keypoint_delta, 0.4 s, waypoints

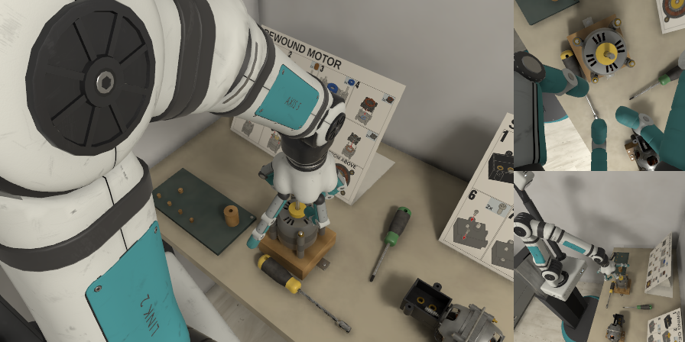R 43 594 485, -2 97 23, 88 12 -46, 39, tips 0 -30 133, 113 -37 129, 15 21 133, -16 21 133, -113 -37 129. Base. Camera 817, -4 73 69, 100 6 0

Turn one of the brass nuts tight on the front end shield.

R500500500516502492484498508t500509500i500500500m494491500r506492500l499500499 B500500500
